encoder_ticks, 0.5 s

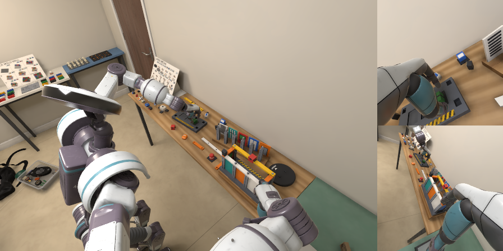R joints 71 122 -50 116 140 -56 -56, 429 -568 344, 0 0 -100, 71 70 0, 119, tips 21 -14 152, 30 130 154, 6 130 154. L joints 125 51 -120 115 41 -62 91, 735 212 91, 6 3 -100, -99 -12 -6, 27, tips 21 -26 153, 22 -91 155, 9 -54 92. Torso joints 446. Camera 105 -689 1065, 39 62 -68, 78 -61 -11
2861,3434,1483,3363,3644,1407,1408,119,21,-14,152,30,130,154,6,130,154,3476,2624,687,3359,2513,1346,3081,27,21,-26,153,22,-91,155,9,-54,92,446

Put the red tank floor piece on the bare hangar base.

2864,3436,1485,3363,3647,1405,1408,119,21,-14,152,30,130,154,6,130,155,3477,2536,700,3411,2516,1341,3073,27,21,-26,153,22,-91,154,9,-54,93,443
